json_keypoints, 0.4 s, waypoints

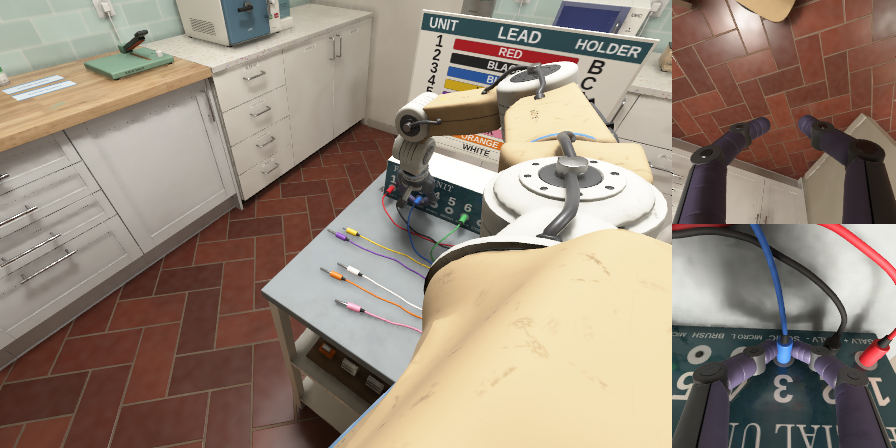R 259 -730 45, 0 -45 -89, 100 0 0, 9, tips 0 -13 145, 0 13 146. L 325 294 188, 8 5 -100, -51 86 0, 25, tips 0 21 146, 0 -20 147. Base. Head -55 44. Camera 65 -70 589, 41 -59 -70, -82 -57 0
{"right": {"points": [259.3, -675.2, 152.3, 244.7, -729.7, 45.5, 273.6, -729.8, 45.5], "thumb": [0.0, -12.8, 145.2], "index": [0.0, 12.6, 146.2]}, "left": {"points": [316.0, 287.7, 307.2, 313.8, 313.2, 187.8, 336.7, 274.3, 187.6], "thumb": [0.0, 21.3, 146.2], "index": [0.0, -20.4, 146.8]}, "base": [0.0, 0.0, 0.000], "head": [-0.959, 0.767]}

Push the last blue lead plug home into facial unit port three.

{"right": {"points": [259.1, -675.5, 154.5, 241.0, -729.8, 47.5, 277.3, -729.7, 47.4], "thumb": [0.0, -17.3, 145.2], "index": [0.0, 17.3, 146.2]}, "left": {"points": [316.3, 287.9, 307.1, 314.1, 313.3, 187.7, 336.9, 274.4, 187.5], "index": [0.0, -20.5, 146.8]}, "base": [0.0, 0.1, 0.000], "head": [-0.958, 0.767]}
